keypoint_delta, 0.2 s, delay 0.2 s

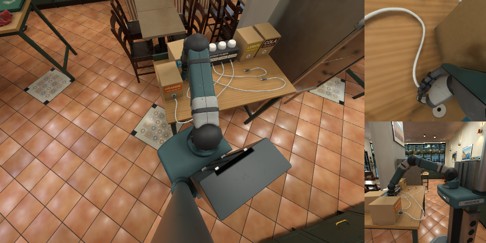R 56 806 765, 42 70 59, -59 70 -40, 12, tips 15 32 124, 24 59 125, 6 60 126. Base. Camera 1644, 0 92 39, 100 0 0

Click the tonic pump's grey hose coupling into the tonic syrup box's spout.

R485502506490507497505491506t500514496i499494498m499492497
